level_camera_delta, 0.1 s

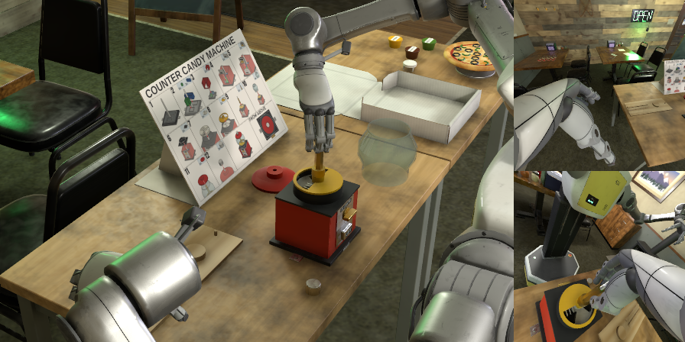R 126 847 1437, 1 100 -5, 11 -5 -99, 23, tips 15 31 134, 25 71 135, 7 71 135, -11 71 131. L -154 699 798, 22 84 50, 91 0 -40, 104, tips 9 10 133, 25 -112 135, 6 -113 135, -11 -113 131. Base. Camera 1092, 0 54 84, 100 0 0

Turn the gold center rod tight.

R500500499501445499499t500500500i500500500m500500500r500499500 L500500500500500500500t500500500m500500500 B500500500
